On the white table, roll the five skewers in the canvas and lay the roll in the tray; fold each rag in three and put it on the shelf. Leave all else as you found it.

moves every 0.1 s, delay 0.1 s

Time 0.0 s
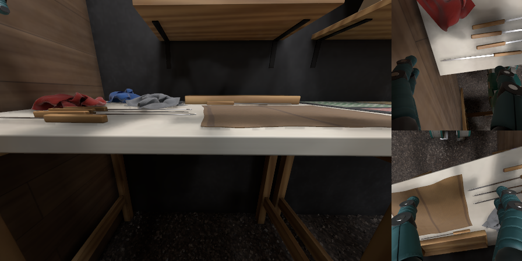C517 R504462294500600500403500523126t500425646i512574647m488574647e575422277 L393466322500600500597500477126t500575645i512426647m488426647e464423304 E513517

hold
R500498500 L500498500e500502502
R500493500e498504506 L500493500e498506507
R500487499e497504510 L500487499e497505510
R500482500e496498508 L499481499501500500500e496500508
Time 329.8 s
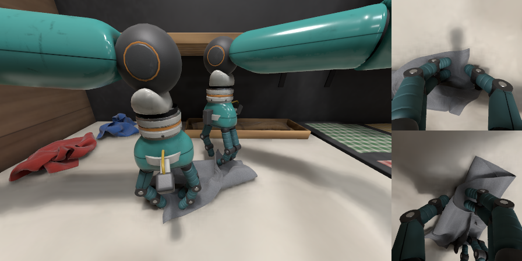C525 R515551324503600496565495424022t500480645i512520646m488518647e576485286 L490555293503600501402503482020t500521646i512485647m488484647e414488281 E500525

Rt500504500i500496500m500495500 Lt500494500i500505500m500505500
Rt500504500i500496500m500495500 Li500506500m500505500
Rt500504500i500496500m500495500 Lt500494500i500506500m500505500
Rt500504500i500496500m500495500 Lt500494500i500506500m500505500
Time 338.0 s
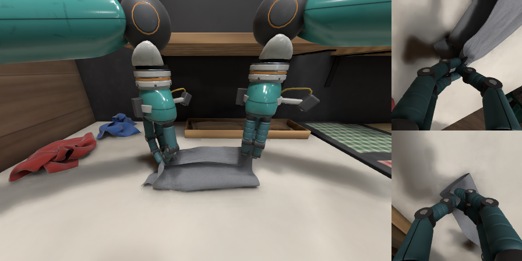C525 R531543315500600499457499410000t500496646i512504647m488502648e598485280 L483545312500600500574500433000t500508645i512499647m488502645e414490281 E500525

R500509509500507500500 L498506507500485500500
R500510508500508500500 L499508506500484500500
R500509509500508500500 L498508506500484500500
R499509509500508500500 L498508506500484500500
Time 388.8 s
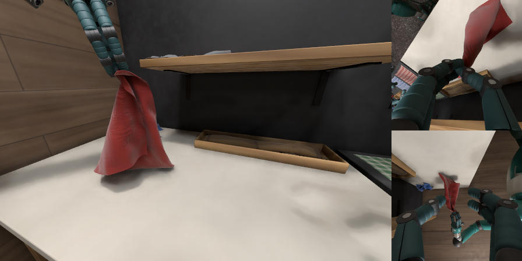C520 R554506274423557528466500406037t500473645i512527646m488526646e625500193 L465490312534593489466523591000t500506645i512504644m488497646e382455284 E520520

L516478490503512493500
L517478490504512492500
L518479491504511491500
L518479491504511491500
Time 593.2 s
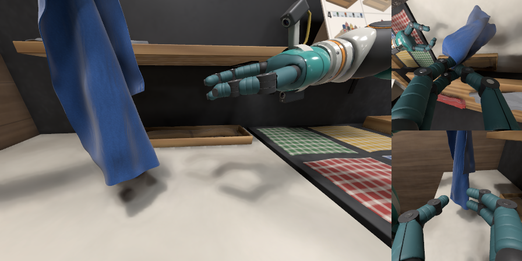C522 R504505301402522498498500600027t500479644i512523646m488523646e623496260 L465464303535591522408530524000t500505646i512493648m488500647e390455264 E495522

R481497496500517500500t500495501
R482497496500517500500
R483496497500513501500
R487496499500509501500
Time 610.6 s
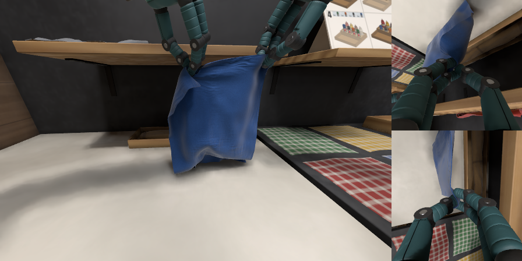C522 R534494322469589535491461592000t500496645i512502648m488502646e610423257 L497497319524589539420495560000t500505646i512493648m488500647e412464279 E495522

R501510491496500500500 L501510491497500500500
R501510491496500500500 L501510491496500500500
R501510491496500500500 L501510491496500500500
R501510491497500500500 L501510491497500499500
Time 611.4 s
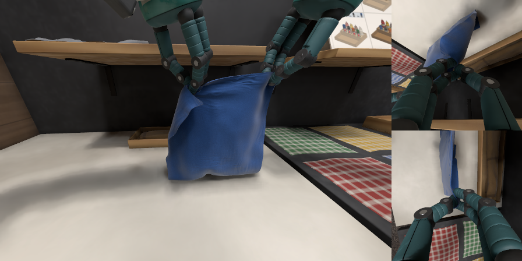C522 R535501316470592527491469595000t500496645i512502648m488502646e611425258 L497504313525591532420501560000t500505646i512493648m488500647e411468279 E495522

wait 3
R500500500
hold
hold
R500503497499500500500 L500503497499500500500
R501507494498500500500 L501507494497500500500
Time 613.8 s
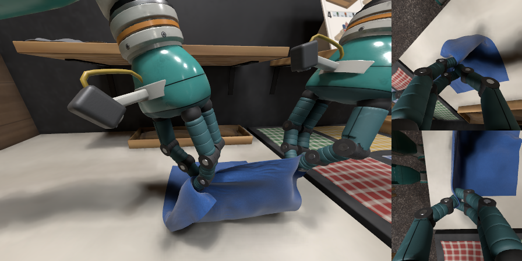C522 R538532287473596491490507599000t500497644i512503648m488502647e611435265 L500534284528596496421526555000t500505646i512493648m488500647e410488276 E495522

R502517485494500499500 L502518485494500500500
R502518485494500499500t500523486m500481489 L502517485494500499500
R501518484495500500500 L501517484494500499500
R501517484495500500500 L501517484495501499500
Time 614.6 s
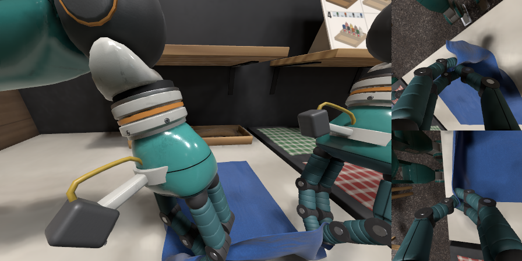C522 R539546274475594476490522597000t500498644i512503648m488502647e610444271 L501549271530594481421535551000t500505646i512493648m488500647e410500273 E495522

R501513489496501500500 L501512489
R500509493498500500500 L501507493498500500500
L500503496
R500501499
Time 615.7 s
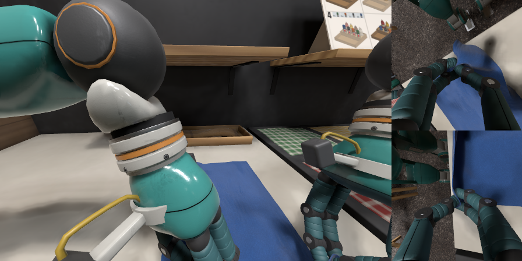C522 R539551270475593473491526596000t500494643i512508646m488507645e610447273 L502552267530593478421537549003t500511644i512490646m488493646e410503271 E495522

R501500499t500473503i500521500m500523501 Lt500522501i500480500
Rt500480502i500518500m500519501 Lt500513501i500487501m500485501
R500500500t500492500i500510500m500510500 Li500494500m500491500
Rt500498500i500504500m500503500
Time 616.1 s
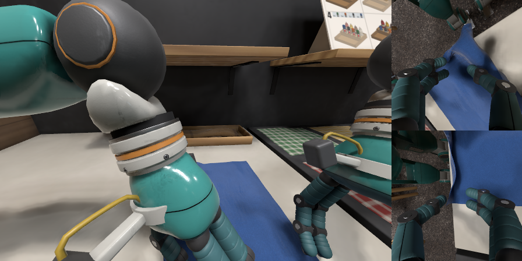C522 R540551270475593473491526596038t500471645i512526646m488527647e610447273 L502552267530593478421537549036t500527646i512474647m488476647e410503271 E495522

Rt500501500
hold
R500500499 L500500499
Ri500499500
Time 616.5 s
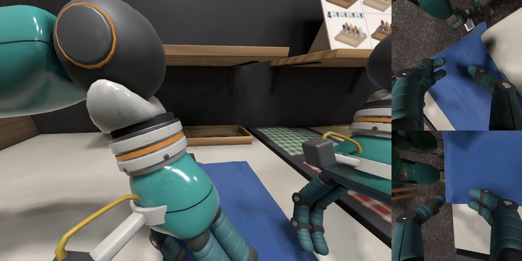C522 R540551270475593473491526596037t500472645i512527646m488527646e610447273 L502552267530593478421537549037t500528646i512473647m488474646e410503271 E495522

R500499499 L500500499
hold
hold
L500499499
R500500499
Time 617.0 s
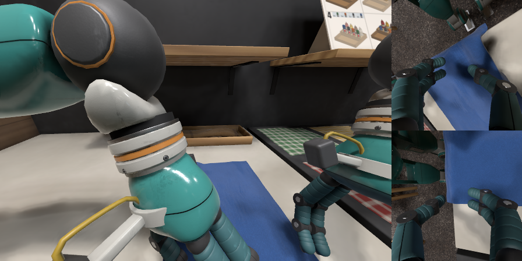C522 R540550270475593473491526596037t500472645i512526646m488527646e610447273 L502552266530593478421537549037t500528646i512473647m488474646e410503271 E495522

hold
L500500499
hold
R500499499
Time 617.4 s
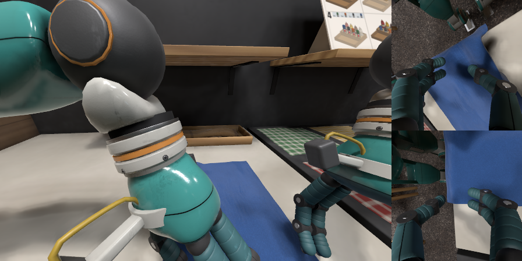C522 R540550270475593473491526596037t500472645i512526646m488527646e610447273 L502552266530593478421537549037t500528646i512473647m488474646e410503271 E495522

hold
hold
R500495501 L500494501
R500489502501500500500 L500487502501500500500
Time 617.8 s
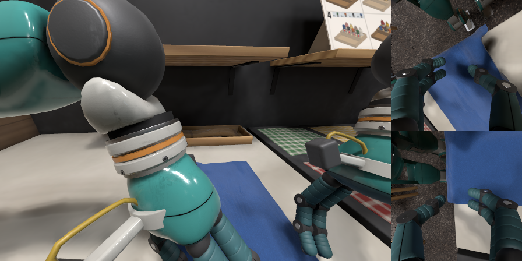C522 R540549270475593473491526596037t500472645i512526646m488527646e610446272 L502551266530593478421537549037t500528646i512473647m488474646e410502271 E495522

R500482503503500500500 L500479503503500500500
R499478506504500500500 L499475505504501501500
R498480510504500499500 L498478509505505502500
R497486513504499497500 L497485514505509502500
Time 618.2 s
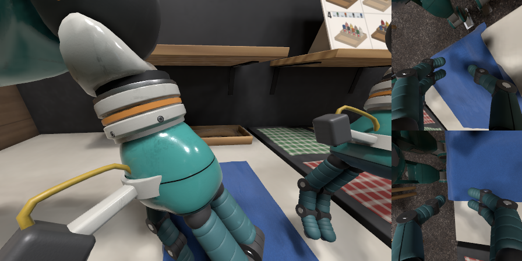C522 R539542272475594477491521597037t500472645i512526646m488527646e612442268 L501543268529594482422534552037t500528646i512473647m488474646e411496274 E495522

R496492517504499496500 L496490517506512502500
R495495519504499496500 L494494519507513503500
R495496520504499496500e487492508 L494496520506514503500
R495497520504500496500e486491508 L495496520506514503500
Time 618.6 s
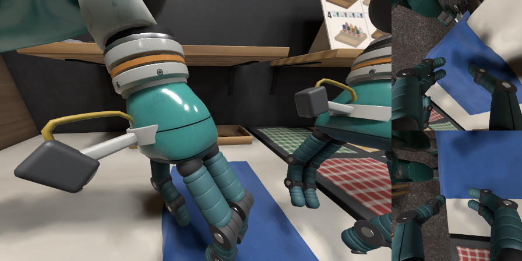C522 R537538280481597483491515598037t500472645i512526646m488527646e607439271 L499538277521597486434525571037t500528646i512473647m488474646e412490277 E495522

R495498520505500496500 L495497520507514503500
R495499520505499496500 L494498520507514503500
R495502521504499496500 L495501520505514503500
R495506521503500496500 L495505520504514504500
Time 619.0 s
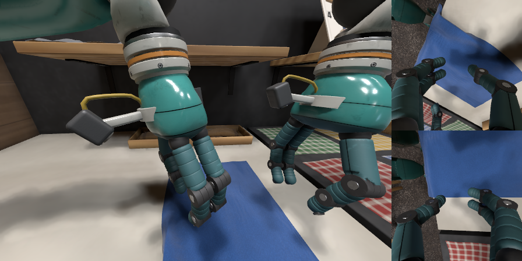C522 R535538290487599490491509599037t500472645i512526646m488527646e601437275 L496538286515599491450515585037t500528646i512473647m488474646e414486278 E495522

R495509521503501496500 L496509520504515504500
R495511521504501496500 L497511521503515504500
R495512521504501496500 L497512521502515504500
R495512521503501496500e480504512 L496512520503515503500
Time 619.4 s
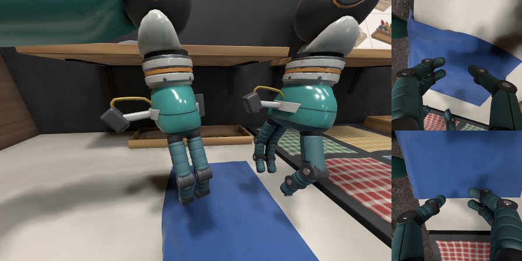C522 R533542298493600494492505600037t500472645i512526646m488527646e593439281 L495542294508599493467509594037t500528646i512473647m488474646e418486280 E495522

R495512521503500496500e479504511 L496512520503515503500
R495512520503500496500 L496512520503514504500
R496509516503501497500 L498509516502511503500
R498507510502501498500 L499507509501507502500
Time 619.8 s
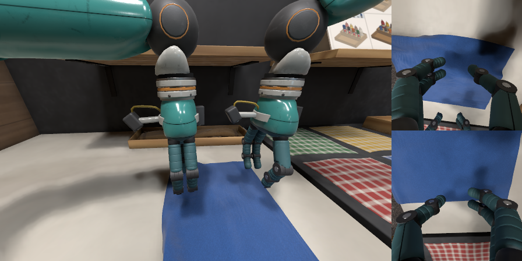C522 R531547307499600498493502600037t500472645i512526646m488527646e585442285 L493547303501600495488505599037t500528646i512473647m488474646e422486280 E495522

R499502505501500499500 L499502505501504501500
hold
R500500500
hold
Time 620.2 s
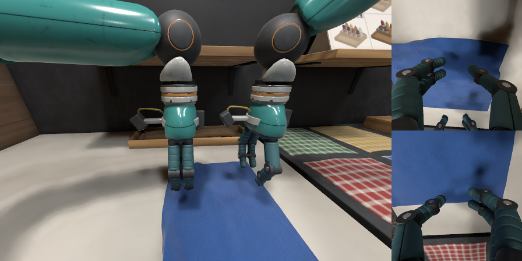C522 R531548309500600499493501600037t500472645i512526646m488527646e584442285 L493548305500600496493504600037t500528646i512473647m488474646e423486281 E495522

L500501499
R500502500 L500503499
R500505500 L500506499
R500510500 L500510498
R501514500500501500500 L500513498500501500500
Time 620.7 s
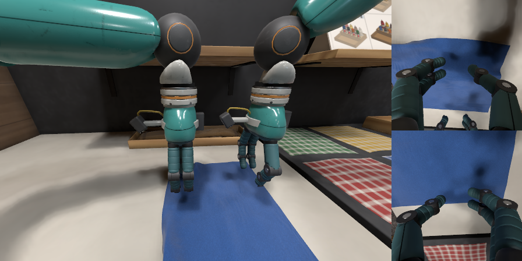C522 R531551309500600499493501600037t500472645i512526646m488527646e584444286 L493551304500600496493504600037t500528646i512473647m488474646e423487280 E495522

R501515500 L500514498
R501515500500501500500 L499515498
R501515500 L499515497
R500514500 L500514498
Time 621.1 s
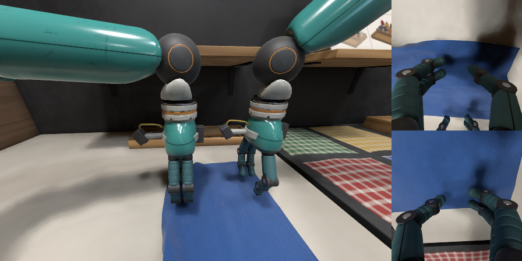C522 R531557309500600499495501600037t500472645i512526646m488527646e583448288 L492557303500600496494504600037t500528646i512473647m488474646e422491280 E495522

R500511500 L500511499500501500500
R500507500 L500507500
L500505499
hold
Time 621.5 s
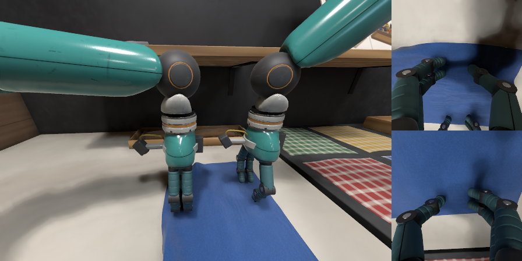C522 R531560309500600500495500600036t500472645i512526646m488526646e582450289 L492560303500600497495503600037t500527645i512473647m488474646e423492279 E495522

Ri500501501m500501501
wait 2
Rt500505500i500496500m500496500 Lt500496500i500505500m500504500
hold
Ri500496500 Li500505500m500504500
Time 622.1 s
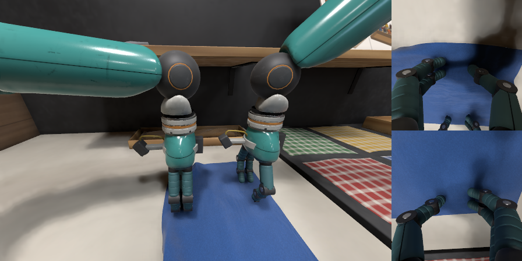C522 R531560309500600500495500600032t500475645i512524646m488524646e582450289 L492560304500600497495503600033t500526645i512476647m488476646e423492279 E495522

Rt500505500i500496500m500496500 Lt500496500i500505500m500504500
Ri500496500 L500504499i500505500m500504500
Rt500504500i500496500m500496500 Lt500496501i500505500m500504500
Rt500504500i500496500 L500504499499500500500i500505500m500504500
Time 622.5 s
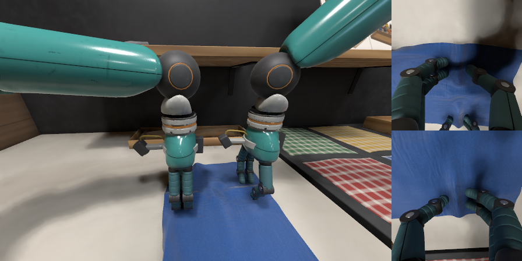C522 R531560309500600500495500600024t500479645i512520646m488521646e582450289 L493560303500600497495503600025t500523645i512481647m488481646e423492279 E495522

Rt500504501i500496501m500497501 Lt500497501i500505500m500504500
Rt500504501i500496501m500497501 Lt500496500i500505500m500504500
Rt500504500i500496500m500496500 Lt500495500i500505500m500504500
Rt500506500i500495500m500495500 Li500505500m500504500
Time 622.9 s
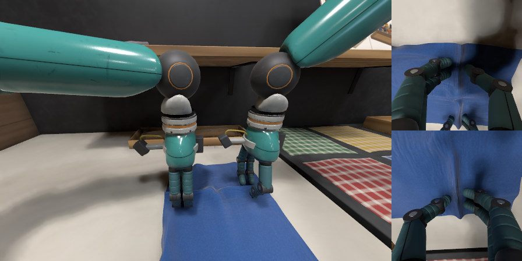C522 R531560309500600500495500600017t500483646i512516647m488518647e582450289 L493560304500600497495503600018t500520645i512486647m488484646e423492279 E495522

Ri500495500m500495500 Lt500496500i500505500m500504500
Rt500505500i500495500m500496500 Lt500496500i500505500m500504500
Rt500505500i500495500m500496500 Li500505500m500504500
Rt500505500i500495500m500496500 Lt500497501i500505500m500504500
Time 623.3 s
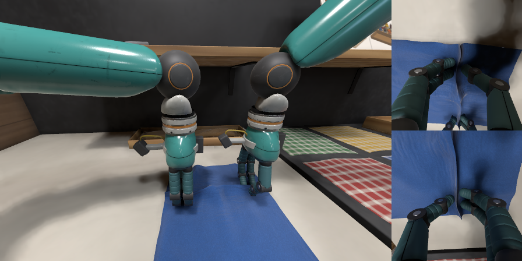C522 R531560309500600499495501600006t500489645i512511646m488513646e582450289 L493560303500600497495503600008t500514645i512491646m488489646e423492279 E495522

Rt500504500i500495500m500496500 Lt500497501i500505500m500504500
Rt500505500i500495500m500496500 Lt500497501i500505500m500504500
R501504500t500501500i500495500m500496500 Lt500496500i500505500m500505500
Rt500500499i500494500m500495500e496499501 Lt500496500i500506500m500505500
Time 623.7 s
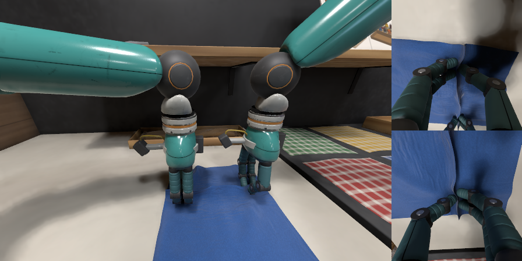C522 R531560309500600500495500600000t500492646i512508647m488509647e582450289 L493560303500600497495503600000t500511645i512495647m488494647e423492279 E495522

Rt500500499i500499499m500495500 Lt500495500i500501500m500505500
Rm500494499 Lt500499499i500502499m500501499
Rt500501500m500494500 Lt500489495i500510496m500509496
Ri500499500m500499500 Lt500480490i500518492m500516492
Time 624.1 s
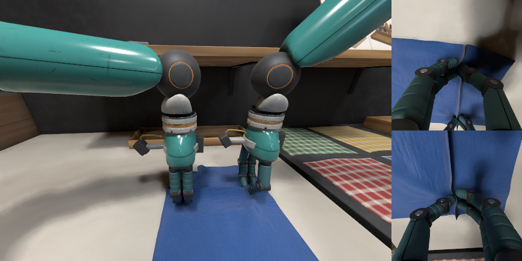C522 R531560309500600500495500600000t500490646i512507647m488505647e581449289 L493560303500600497495503600000t500510646i512495647m488495647e423492280 E495522

Rt500510496i500492497m500494497 Lt500474485i500522488m500521489
Rt500519490i500484493m500487493 Lt500475486
Rt500525485i500479489m500481489
hold
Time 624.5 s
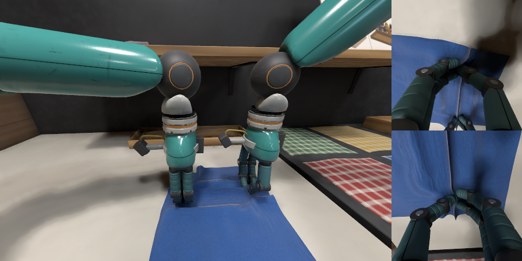C522 R531560309500600500495500600000t500491645i512506646m488505646e581449289 L493560303500600497495503600000t500508645i512497647m488497646e423492280 E495522

Rm500481490
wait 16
R502499499501499500500 L499499500501499500500
R502492499503498500500 L499492501503498500500
R502481500505496500500 L500481502505496501500e496485503
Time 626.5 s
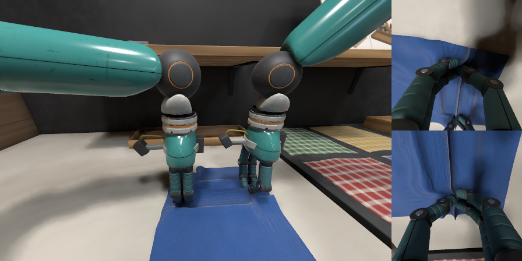C522 R531557309500600503492497600000t500491645i512506646m488504646e582447288 L493557303500600500493500600000t500508645i512497647m488497646e422492280 E495522

R502473500506495500500i500481490 L500473501508494501500
R502472500507496500500 L500471501509495501500
R502473502508497501500 L501473503509497501500
R503475503509498501500 L501475505510498501500
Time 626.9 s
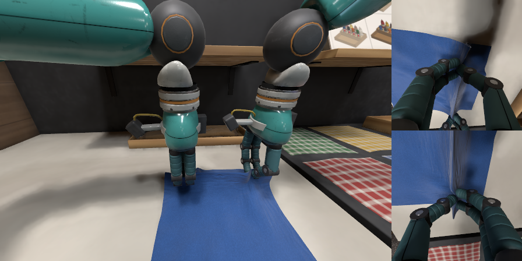C522 R532545310498599514487485598000t500492645i512506646m488504646e586438284 L493545305498599514487486598000t500508645i512497647m488497646e421483281 E495522

R503476504510500501500 L501475505511500502500
R503477504511501501500e514491489 L500476504511501502500
R503477504511501501500e515494489 L500478504511500502500
R503478505511501501500 L501478505511500502500
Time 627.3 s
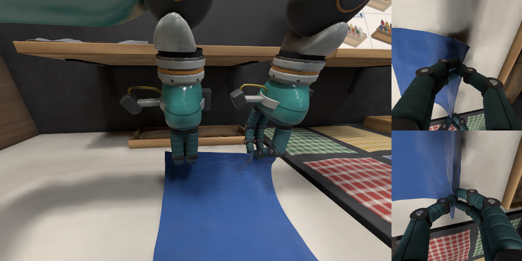C522 R533535312496596529488471595000t500492645i512506646m488504646e592433278 L494535307496596529488471595000t500508645i512497647m488497646e421476282 E495522

R503477505511501501500 L501477506510500502500
R503477505510501501500 L500477506510500501500
R503476505511500501500 L500476506511500501500
R503475506510500501500 L500475507511501502500
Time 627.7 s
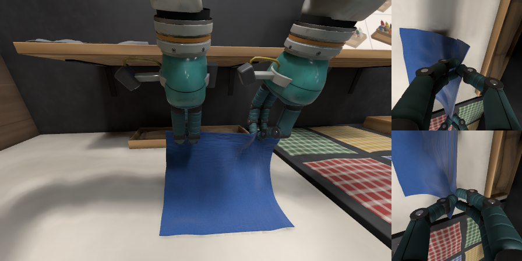C522 R533524315494589546489454588000t500492645i512506646m488504646e596429273 L495523310495589546489454588000t500508645i512497647m488497646e422470282 E495522

R502474507509501501500e507488488 L500473508509500502500
R502472508509501501500 L499472508509500501500
R502472509509501500500 L498472509509500501500
R502471509509501500500 L499471509509500502500
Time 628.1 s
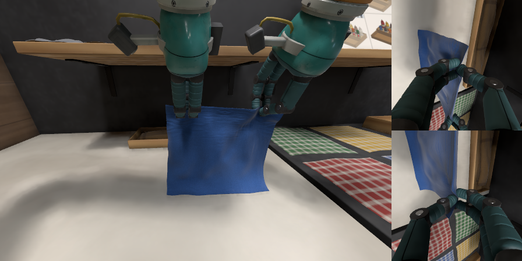C522 R534511319494582557491442581000t500492645i512506646m488504646e599425268 L495511314494582557490442581000t500508645i512497647m488496646e423463282 E495522

R502472509509500501500 L499471509508500502500
R502472508508500501500 L499471509508500501500
R502471507508501500500e506490488 L499471508508500501500
R502470506507501500500e504490488 L498470507507500501500
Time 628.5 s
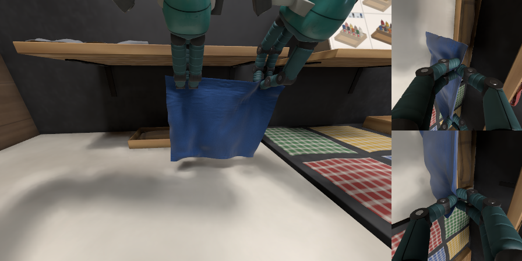C522 R534498322493574567492433573000t500492645i512506646m488504646e602421263 L495498318493574567492433574000t500508645i512497647m488496646e424456281 E495522

R502470506505500500500e506492488 L498469505505500501500
R502470505504500500500e506492487 L499469505504499501500e500489497
R502471504504501500500e505493488 L499471505504499501500e501484497
R502471505504501500500e504494489 L499472504504500501500
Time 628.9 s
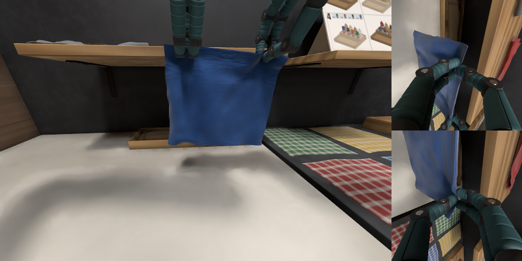C522 R534485324492569572492428569000t500492645i512506646m488504646e604419258 L495485320492569572493428569000t500508645i512497647m488496646e425449279 E495522

R502468505504500501500e504495488 L498468504504500501500
R502469504504500500500e505494488 L498468504504499500500
R502469503504500500500 L498468504505499500500
R502470503504501500500 L498470504504500501500
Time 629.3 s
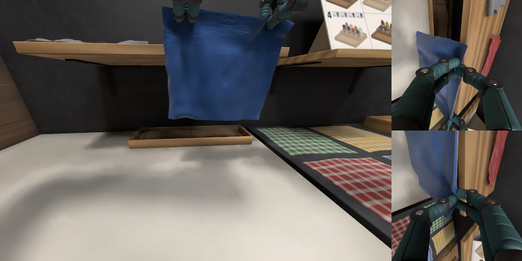C522 R534472325491565575492424565000t500492645i512506646m488504646e606415252 L495472321492565576493424564000t500508645i512497647m488496647e425441277 E495522

R502470503504501500500 L498470503504500501500
R502469503504500500500e506502496 L498469503504500501500e500475489
R502469503504500500500 L498469503504499500500e500473487
R502470503504501501500 L498468502504499500500
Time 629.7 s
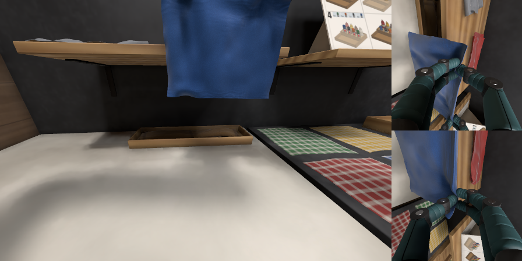C522 R534457327491559580493420559000t500492645i512506646m488504646e608415250 L495457323491560580493420559000t500508645i512497647m488496647e426432273 E495522

R501470503504501501500 L498469502503500501500
R501469503504500500500e502501498 L498469503504500501500
R502470503503500500500e502502500 L498469503504499500500
R502470504503501500500 L498469504504499500500
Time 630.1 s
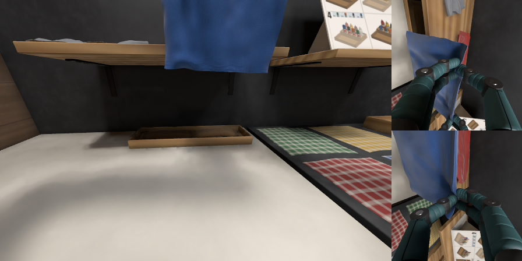C522 R534443328490555583494416555000t500492645i512506646m488504646e608415249 L495443324491555583494417555000t500508645i512497647m488496647e427426270 E495522

R502469505504501500500 L498468505504500501500
R501472508503500500500 L497471508503500501500
R501472511502500500500 L497471511
R501474514502501500500e493499507 L496474514502499500500
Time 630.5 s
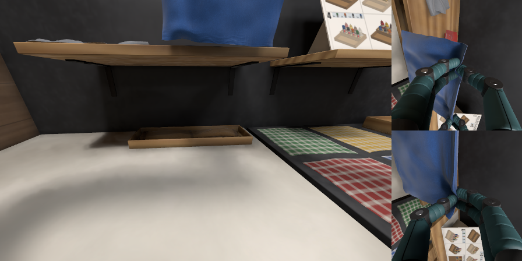C522 R533432331490552585494414551000t500492645i512506646m488504646e606413249 L495432327491552585495415552000t500508645i512497647m488496647e428422268 E495522

R501477516502501500500e493501510 L496476517
R500482521e490499510 L496482522501500500500
R500486525 L495486524
R500493522 L495492521
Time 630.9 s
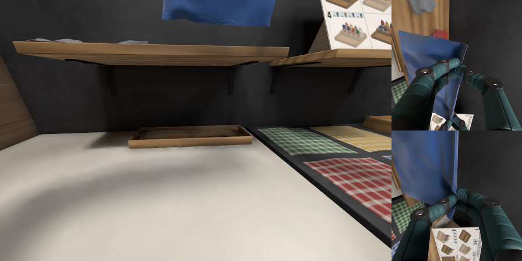C522 R533424339491550586494414550000t500492645i512506646m488504646e602412253 L494424335491551586495414551000t500508645i512497647m488496647e431420267 E495522

R501495515 L496494515
R502498508 L497497508
hold
hold
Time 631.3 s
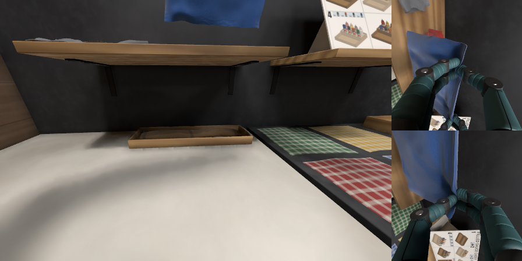C522 R532422343490550586494413550000t500492645i512506646m488504646e600412255 L494422339491551586495414550000t500508645i512497647m488496647e433420268 E495522

hold
hold
hold
hold
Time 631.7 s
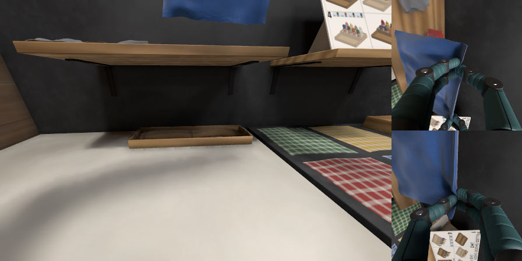C522 R532422343490550586494413550000t500492645i512506646m488504646e600412255 L494422339491551586495414550000t500508645i512497647m488496647e432420268 E495522

hold
hold
hold
hold
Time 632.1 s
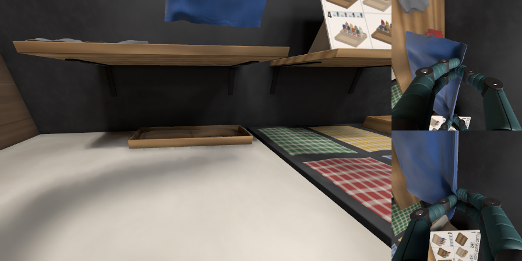C522 R532422343490550586494413550000t500492645i512506646m488504646e600412255 L493422339491551586495414550000t500508645i512497647m488496647e432420268 E495522

hold
hold
hold
hold
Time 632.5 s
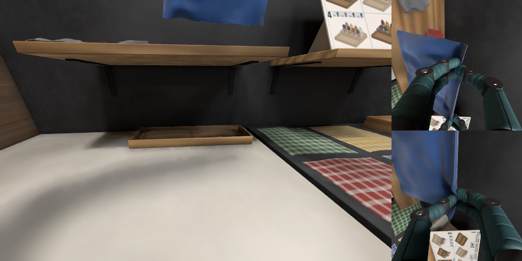C522 R532422343490550586494413550000t500492645i512506646m488504646e600412255 L493422339491551586495414550000t500508645i512497647m488496647e432420268 E495522

hold
hold
hold
hold
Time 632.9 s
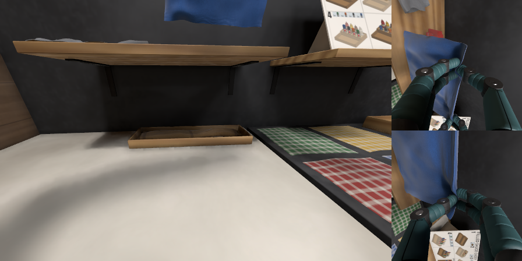C522 R532422343490550586494413550000t500492645i512506646m488504646e600412255 L493422339491551586495414550000t500508645i512497647m488496647e432420268 E495522

hold
hold
hold
hold
